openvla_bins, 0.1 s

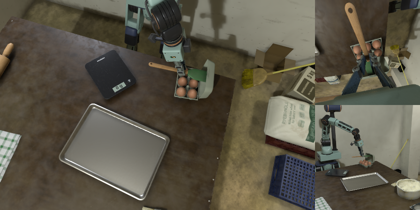R 99 -145 780, 27 36 89, 17 -93 33, 15. Camera 1732, 1 -33 -94

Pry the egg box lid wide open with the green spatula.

136 132 134 129 125 129 0
